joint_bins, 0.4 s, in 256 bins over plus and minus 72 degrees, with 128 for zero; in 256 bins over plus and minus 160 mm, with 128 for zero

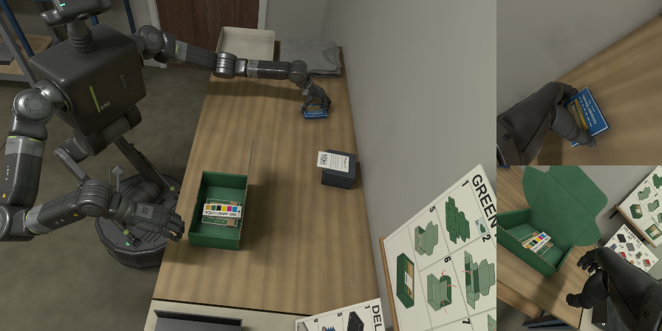R joints 48 49 -27 109 66 -74 3, 520 -223 968, 14 10 -98, 81 57 17, 63, tips 15 8 124, 21 85 126, 4 85 125, -13 86 122, -27 88 109. L joints 46 47 -11 53 28 -64 23, 564 635 823, 0 0 -100, -75 -66 0, 93, tips 15 7 124, 21 -102 125, 4 -101 125, -13 -101 121, -27 -96 106. Torso joints 263. Base. Camera 937 -470 1822, -33 52 -78, 81 58 4

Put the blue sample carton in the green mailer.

128 128 128 128 128 128 128 166 128 128 128 128 128 128 128 128 128 128 128 128 128 128 128 132 134 131 148 133 107 126 209 127 127 127 128 128 128 128 128 128 128 129 128 128 128 128 128 128 128 128
